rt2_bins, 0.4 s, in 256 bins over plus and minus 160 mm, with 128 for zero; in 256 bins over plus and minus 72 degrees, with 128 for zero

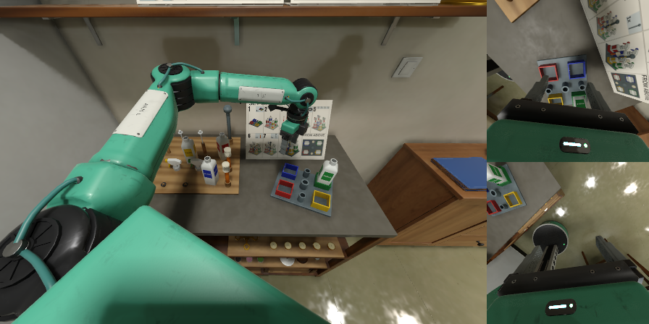R 451 -368 1293, 0 0 -100, 0 -100 0, 110. L 647 122 1064, 0 0 -100, 98 -20 0, 77. Base. Head 29 46. Camera 126 38 1483, 61 34 -72, 49 -87 0

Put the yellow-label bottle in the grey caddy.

0 128 128 128 128 128 128 0 107 204 130 128 128 111 77 128 128 128 128 128
